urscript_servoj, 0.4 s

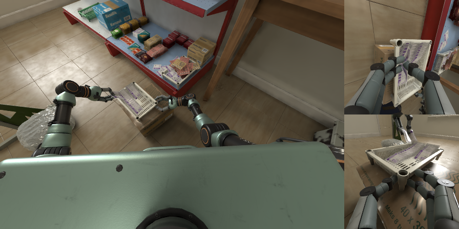R joints 25 -9 40 -109 72 154, 521 80 216, 8 96 -28, 100 -6 8, 26, tips 0 -16 146, 12 36 147, -12 18 146. L joints 13 35 81 61 -74 126, 567 368 277, 39 -41 -82, 57 -60 57, 0, tips 0 11 146, 12 -1 147, -12 -2 148. Torso joints 164. Camera 114 -2 904, 43 -2 -90, -5 -100 0
servoj([0.4368, -0.1613, 0.6974, -1.9074, 1.2634, 2.6852]) # right
rq_move(202) # right
set_thumb([0.000, -0.016, 0.146]) # right
set_index([0.012, 0.036, 0.147]) # right
set_middle([-0.012, 0.018, 0.146]) # right
servoj([0.2312, 0.6034, 1.4180, 1.0684, -1.2958, 2.2002]) # left
rq_move(255) # left
set_thumb([0.000, 0.011, 0.146]) # left
set_index([0.012, -0.001, 0.147]) # left
set_middle([-0.012, -0.002, 0.148]) # left
set_torso([0.164])

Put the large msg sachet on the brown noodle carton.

servoj([0.4382, -0.1612, 0.6960, -1.9083, 1.2651, 2.6853]) # right
rq_move(231) # right
set_thumb([0.000, -0.009, 0.143]) # right
set_index([0.012, 0.032, 0.147]) # right
set_middle([-0.012, 0.012, 0.145]) # right
servoj([0.2611, 0.6072, 1.5308, 1.0467, -1.3789, 2.3146]) # left
set_thumb([0.000, -0.005, 0.138]) # left
set_index([0.012, 0.012, 0.140]) # left
set_middle([-0.012, 0.011, 0.141]) # left
